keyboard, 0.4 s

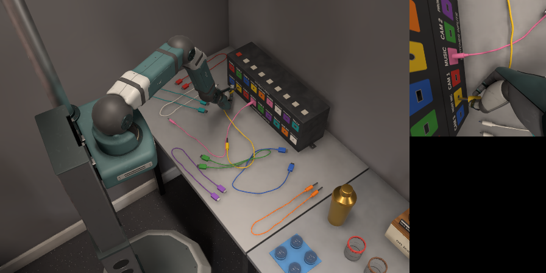R 31 1443 1384, 32 27 91, 13 94 -33, 2, tips 14 34 125, 16 58 126, 7 44 64. Base. Camera 1497, -5 78 62, 100 6 0

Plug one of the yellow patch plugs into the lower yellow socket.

> a5 s4 q1 x2 thumb 0 -5 2 index -1 5 2 middle 0 0 1
